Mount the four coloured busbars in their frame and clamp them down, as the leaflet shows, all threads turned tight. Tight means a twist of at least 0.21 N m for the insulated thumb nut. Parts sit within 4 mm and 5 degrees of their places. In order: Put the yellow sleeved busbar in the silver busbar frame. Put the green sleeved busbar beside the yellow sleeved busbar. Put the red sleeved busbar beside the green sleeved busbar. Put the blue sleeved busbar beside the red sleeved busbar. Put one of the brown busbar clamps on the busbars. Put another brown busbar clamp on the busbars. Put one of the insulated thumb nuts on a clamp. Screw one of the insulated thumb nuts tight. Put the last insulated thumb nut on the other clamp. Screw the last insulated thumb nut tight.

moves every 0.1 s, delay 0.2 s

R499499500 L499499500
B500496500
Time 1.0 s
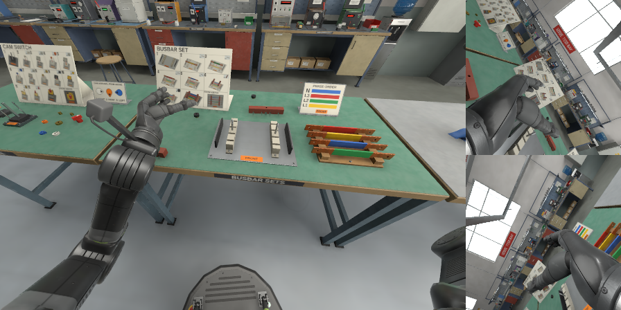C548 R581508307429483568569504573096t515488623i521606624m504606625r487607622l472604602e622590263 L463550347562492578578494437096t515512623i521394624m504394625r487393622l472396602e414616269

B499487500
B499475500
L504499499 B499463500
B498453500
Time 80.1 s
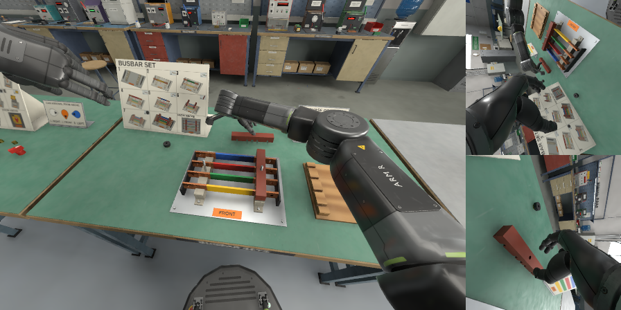C548 R523607385557582496507500600041t515519625i524575625m506575625r490540566l478539560e557557314 L419540330484577562402481498079t515500625i524406626m506406625r490460566l479461559e373554265

R501516499i500495500
R501509499t500505500i500495500m500495500
Rt500504500i500495500m500495500
Rt500504500i500495500m500495500
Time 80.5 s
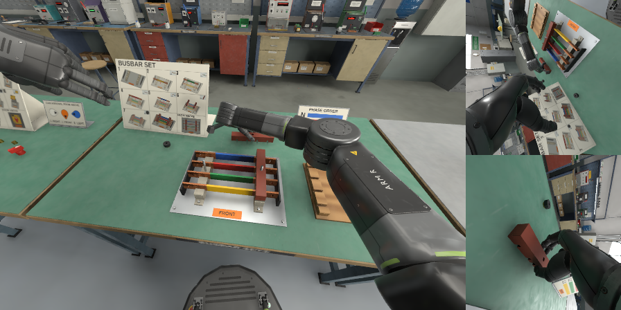C548 R523615385557582496507500600030t515524625i524569625m506570625r490540566l478539560e556561314 L419540330484577562402481498079t515500625i524406626m506406625r490460566l479461559e373554265

Rt500499500i499500500m500498500
Rt501509498i499496499m500497499r500500499l501500499
Rt502520494i499491497m500493497r500500497l501500497
R501496499t502527491i499487496m500489495
R501486499r500500497e502497500
R501472499i498487496m499488495r500500497l501500497e502490501
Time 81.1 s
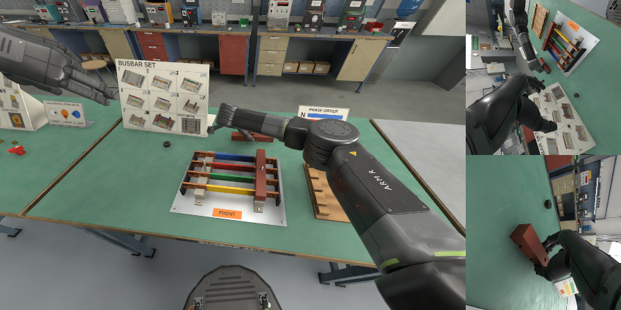C548 R523615385557582496507500600025t515527624i524567625m506567625r490540564l479539558e556561314 L419540330484577562402481498079t515500625i524406626m506406625r490460566l479461559e373554265

R501458499e502481501
R500449498r500500497
R496449493500496500500r500500497l500500498
R492454488500491500500
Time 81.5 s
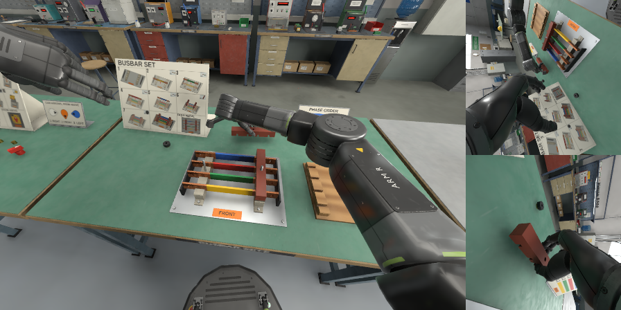C548 R523602385557582496507500600024t516527624i523567625m506567625r490540561l479539555e557554314 L419540330484577562402481498079t515500625i524406626m506406625r490460566l479461559e373554265

R487468481500487500500
R483483477500484500500r500501498l500501498
R482492475500482500500
R482497475500481500500
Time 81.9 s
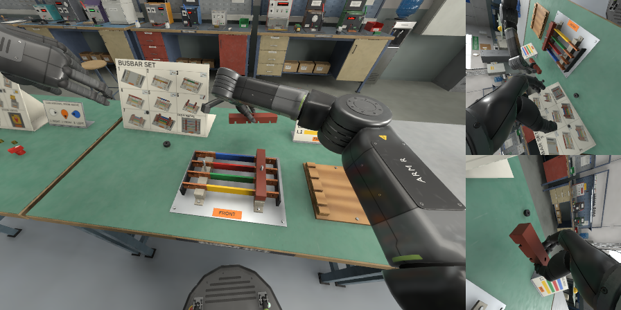C548 R519586380557582505492500600024t516527624i523567625m506567625r491540559l479539553e563546314 L419540330484577562402481498079t515500625i524406626m506406625r490460566l479461559e373554265

R482499475500481500500r499501499l500501499
R481499475499481500500e510505499
R482498474499482500500e509504499
R482499474500482500500r500502499l500501500
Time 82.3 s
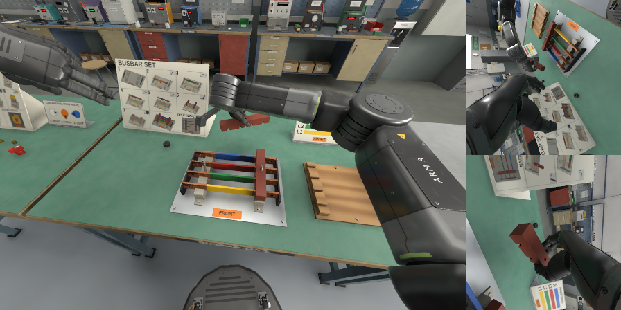C548 R510585370554582521464499593024t516527624i523567625m506567625r490541557l479541551e569546313 L419540330484577562402481498079t515500625i524406626m506406625r490460566l479461559e373554265

R482498475500482500500
R482498475499481500500
R482498475499481500500
R483499475500482500500
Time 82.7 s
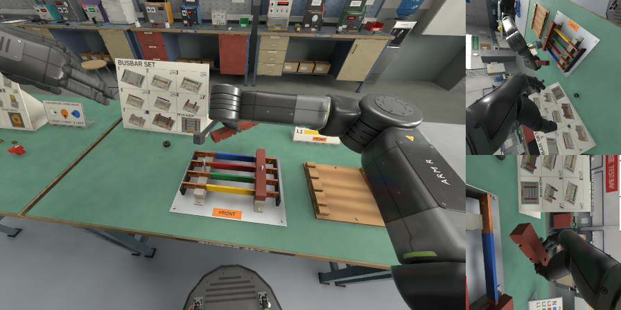C548 R501585360546581535440500580024t516527624i523567625m506567625r490543556l478542551e573546312 L419539330484577562402481498079t515500625i524406626m506406625r490460566l479461559e373554265

R483499476500482501500
R483498475500481501500
R483498475500481500500
R483498475500482500500
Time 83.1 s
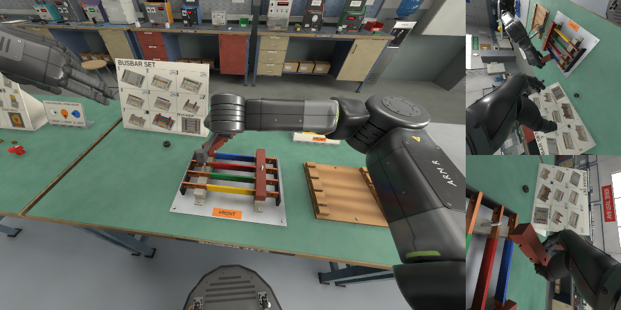C548 R493585350535582546420500560024t516527624i523567625m506567625r490543556l478542551e575547312 L419539330484577562402481498079t515500625i524406626m506406625r490460566l479461559e373554265

R483498476499482500500
R483499476499482500500
R483499476500481500500
R484500477500482500500e499498500
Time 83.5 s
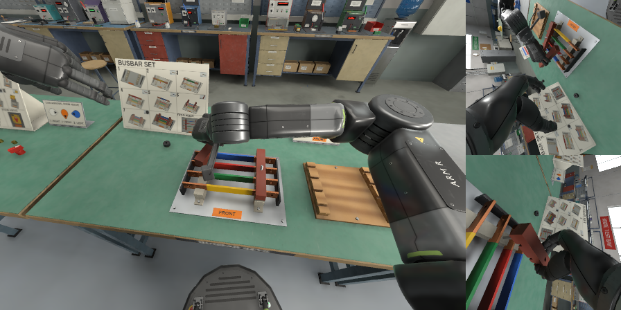C548 R484585340521582554407501536024t516527624i523567625m506567625r490543556l478542551e575547312 L419539330484577562402481498079t515500625i524406626m506406625r490460566l479461559e373554265

R488505483500487500500e499491499
R493509490500492500500t500525492e498489499
R498507495e501495500
Re499498500
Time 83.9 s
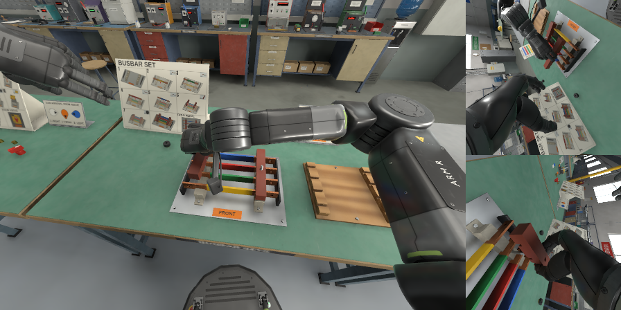C548 R477588333509581557401501514024t516527624i523567625m506567625r490543556l478542551e575545312 L419540330484577562402481498079t515500625i524406626m506406625r490460566l479461559e373555265

hold
hold
hold
hold
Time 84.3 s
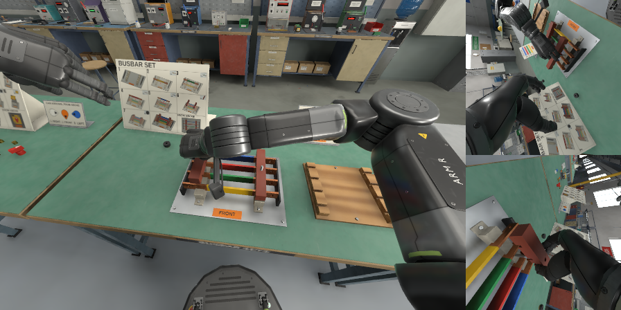C548 R477589332508581557401501512024t514527624i523567625m506567625r490543556l478542551e575544312 L419540330484577562402481498079t515500625i524406626m506406625r490460566l479461559e373555265

hold
R501499499500500501500
R501501499499500501500
R501503499498501502500
R501504499
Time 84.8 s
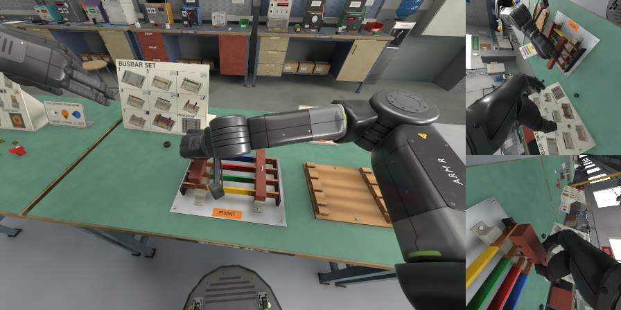C548 R477590332508582557401500512024t514527624i523567625m506567625r490543556l478542551e575545312 L419540330484577562402481498079t515500625i524406626m506406625r490460566l479461559e373555265

R501504499
R501504499
R501504498
R501504498
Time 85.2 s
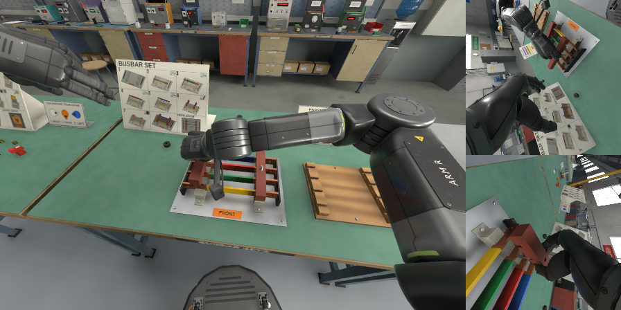C548 R477592332507583556401499513024t514527624i523567625m506567625r490543556l478542551e576547312 L419540330484577562402481498079t515500625i524406626m506406625r490460566l479461559e373555265

R501504499
R501504499
R501504499
R501504499
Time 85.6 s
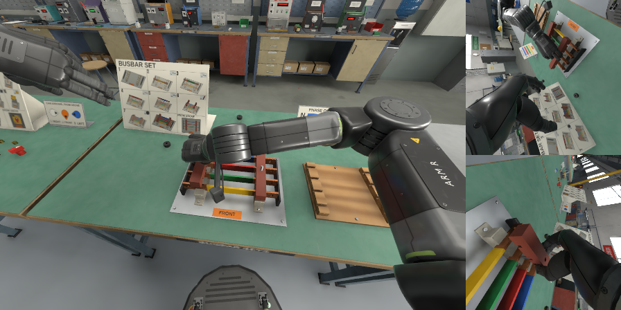C548 R477595332507583556401499513024t514527624i523567625m506567625r490543556l478542551e576548312 L419540330484577562402481498079t515500625i524406626m506406625r490460566l479461559e373555265

R501504499
R501504499e499499500
R501504498e499497500
R501503499t502525492m500488496e499496500
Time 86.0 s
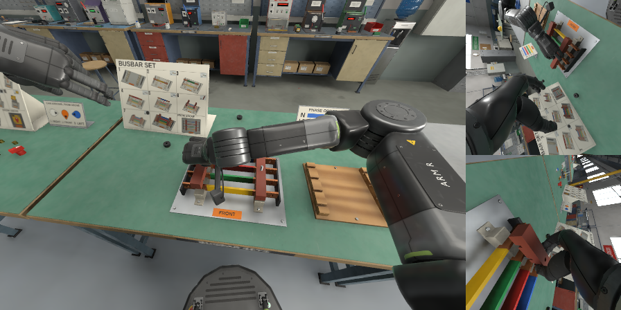C548 R477597332507583556401499513024t514527624i523567625m506567625r490543556l478542551e575549312 L419540330484577562402481498079t515500625i524406626m506406625r490460566l479461559e373554265

R501504499e499497500
R501504499e500497501
R501503499e499500501
R501504499e499503500
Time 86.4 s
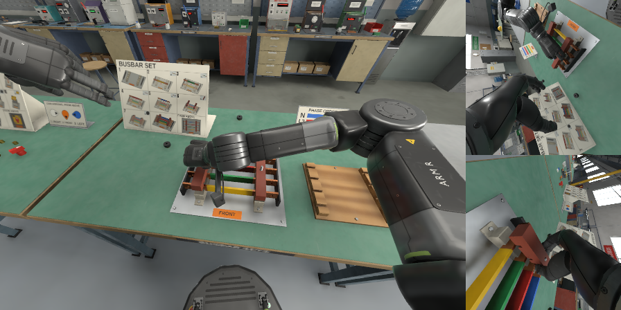C548 R477600332507583556401499513024t515528624i523567625m507567625r490543556l478542551e575548312 L419540331484577562402481498079t515500625i524406626m506406625r490460566l479461559e373555266

R500503499e499503500
R501505498e499503500
R501505498
R501502499
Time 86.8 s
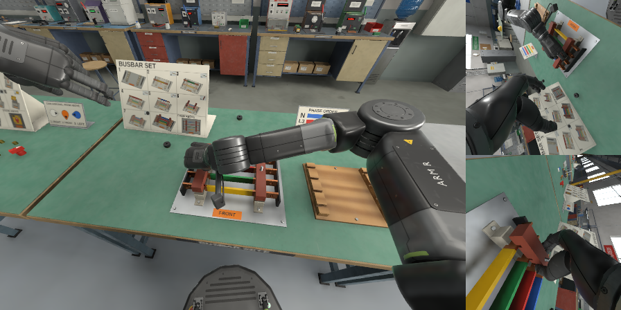C548 R477602332507583556401499513024t515528624i523567625m507567625r490543556l478542551e575550312 L419540330484577562402481498079t515500625i524406626m506406625r490460566l479461559e373555265

hold
hold
R501500499t502518495i499491498m499491497
Rt501505499i500497499m500497499
Rt500499500i500501500m500501500
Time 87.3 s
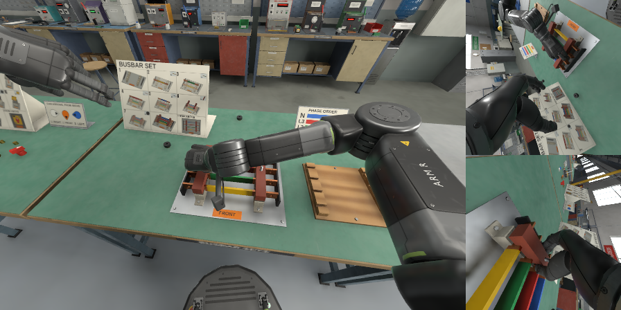C548 R477604332507583556401499513027t514526625i523568625m506568625r490543556l478542551e575550312 L419540331484577562402481498079t515500625i524406626m506406625r490460566l479461559e373555265

Rt500499500i500502500m500501500
Rt500499500i500502500m500502500
Rt500498500i500502500m500502500
Rt500493500i500506500m500506500r500499502l500499501
Rt501492500i500506500m500507500r500499504l501498503
Rt501494500m500505500r500499503l501497504
Rr500499506l501499505
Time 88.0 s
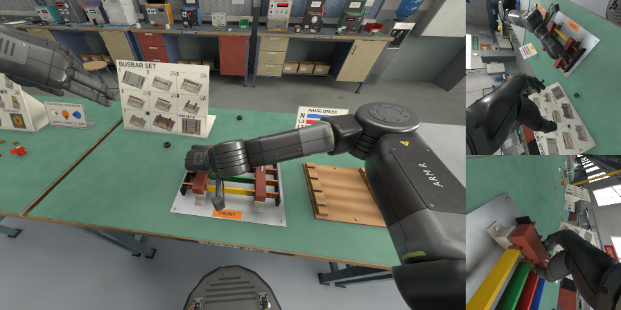C548 R477604332507583556401499513039t514520625i523574625m506574625r490542558l478541552e575550312 L419540331484577562402481498079t515500625i524406626m506406625r490460566l479461559e373555265

Rr500500504
Rr500500504l500500502
Rr500500502l500500502
Rt500501500r500500502
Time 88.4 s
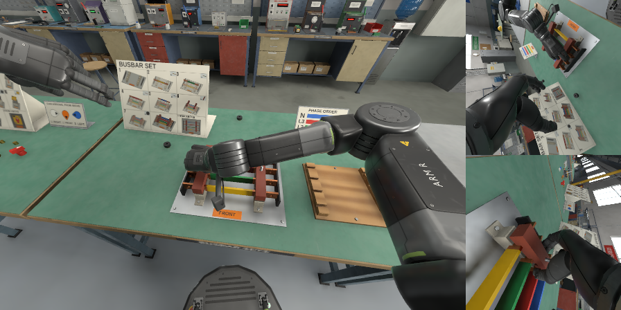C548 R477604332507583556401499513043t515517625i523575625m506576625r490541563l479539557e575550312 L419540331484577562402481498079t515500625i524406626m506406625r490460566l479461559e373555265

Rl500500502
Rr500499501
Rr500499501
hold
Lt500502500i499498500m499507499
Lt500505500i496494500m498524491
Lt500509499i493490499m499544470
Lt500510498i493491498m500542456
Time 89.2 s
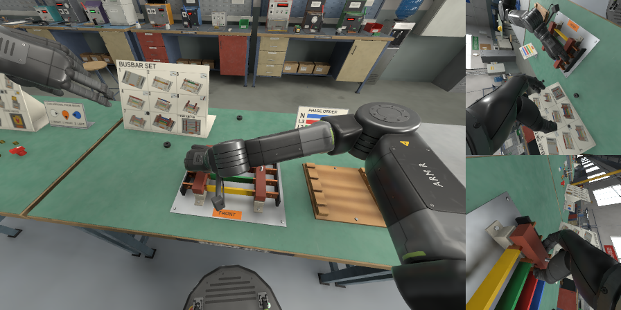C548 R477604332507583556401499513042t515518625i523575625m506576625r490540566l478539559e575550312 L419540331484577562402481498078t515502625i522404626m505415623r490460566l479461559e373555265

Lm502525463
Lt500504499
Lm500502493
Lm500500495
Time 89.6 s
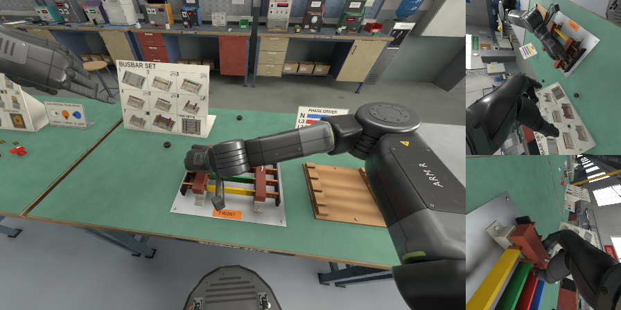C548 R477604332507583556401499513042t515518625i523575625m506576625r490540566l478539559e575550312 L419540331484577562402481498070t515512623i515397625m506456579r490460566l479461559e373555265

hold
hold
R501487499 L503506505499494497500t500498501i500499500
R502473499t500499500i500501500 L505513511497487495500t500495501i500501500
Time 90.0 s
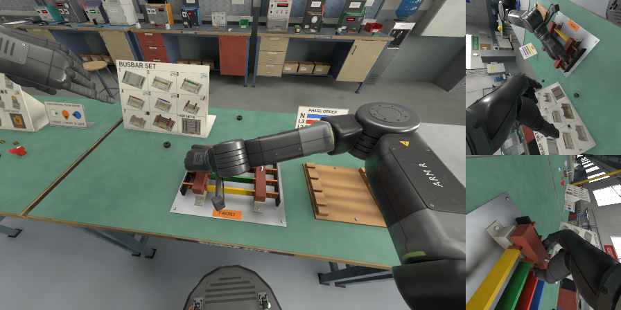C548 R477604332507583556401499513042t515518625i523575625m506576625r490540566l478539559e575550312 L419540331484577562402481498071t515513623i515397625m506456575r490460566l479461559e373555265

R507462501500502502500 L505517514496484494500
R515457503500504503500t500497500i500502500m500502500 L506518515497484493500t500495501i499502501
R527459506501507506500t500498500i500502500 L506518516497484492500t500495501i500505501
R536464508502510508500t500498500i500502500m500502500 L506518516497484493500
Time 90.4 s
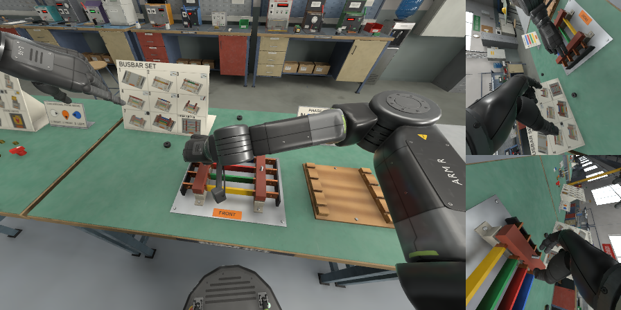C548 R480590333506583556401497516044t515517625i523576625m506576625r490540566l478539559e579542311 L421548336479581554403489478065t515507624i515399625m506456575r490460566l479461559e373558266

R543471510502513509500t500497500i500503500m500503500 L506518515497483493500t500493501i500507501m500500499r500500499
R545474511502514509500 L505518515497483493500t500499500i500501500m500500499r500499500
R546476512502513510500t500496500i500503500m500504500 L504518516497484493500r500499500
R546477511503513510500t500498500m500502500 L504518516496484493500t500494501i500506501m500500499r500500499l500500499
